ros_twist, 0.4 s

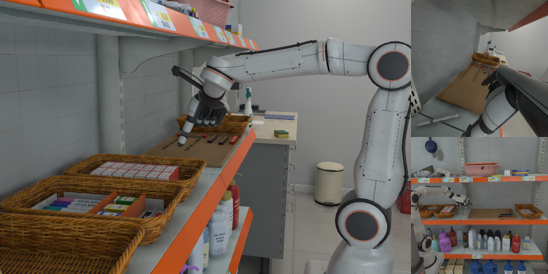R 560 -255 124, 44 -18 -88, -2 -98 19, 100, tips 21 -16 175, 21 149 176, 9 62 105, -14 57 93, -31 55 85. Base. Camera 224 978 357, 22 -96 -19, -97 -23 1

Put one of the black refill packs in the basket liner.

twist: {linear: {x: 0.000, y: -0.005, z: 0.000}, angular: {x: 0.01, y: 0.00, z: 0.00}}
gripper: {position: 0.100}
thumb: {thumb_x: 0.000, thumb_y: 0.000, thumb_z: 0.000}
index: {index_x: 0.000, index_y: 0.000, index_z: 0.000}
middle: {middle_x: 0.000, middle_y: 0.000, middle_z: 0.000}
ring: {ring_x: 0.000, ring_y: 0.000, ring_z: 0.000}
little: {little_x: 0.000, little_y: 0.000, little_z: 0.000}
cmd_vel: {linear: {x: 0.000, y: -0.105}, angular: {z: 0.000}}
